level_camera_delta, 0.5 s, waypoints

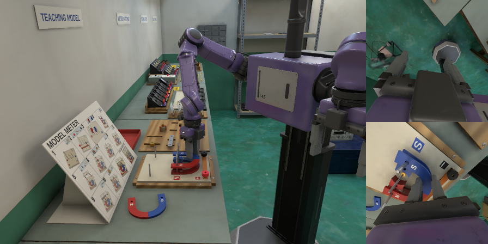R 28 506 975, 0 100 0, 74 0 67, 26. L 323 281 508, 0 100 0, -49 0 87, 94. Base. Camera 558, -1 35 94, 100 2 0

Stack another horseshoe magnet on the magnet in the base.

R500504501500500500474 L500500500 B500500500
